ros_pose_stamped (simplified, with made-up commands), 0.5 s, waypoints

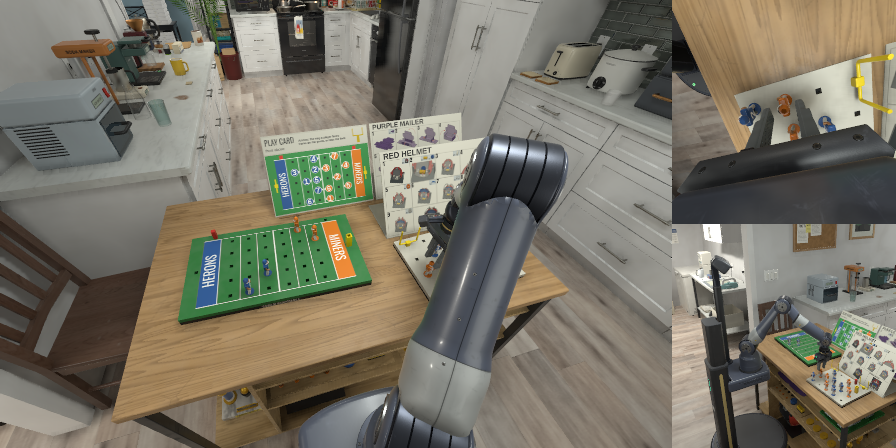R 448 -272 95, 0 17 -99, 100 7 1, 34. Base. Head -14 44. Camera 21 132 726, 70 -18 -69, -25 -97 0
pose: {position: {x: 0.4477, y: -0.2716, z: 0.0952}, orientation: {x: -0.679, y: -0.729, z: -0.061, w: 0.060}}
gripper: {position: 0.0339}
base: {forward: 0.0000, left: 0.0000, turn_left: 0.000}
head: {pan: -0.252, tilt: 0.761}

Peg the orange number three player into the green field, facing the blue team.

pose: {position: {x: 0.4481, y: -0.2718, z: 0.0584}, orientation: {x: -0.679, y: -0.729, z: -0.062, w: 0.060}}
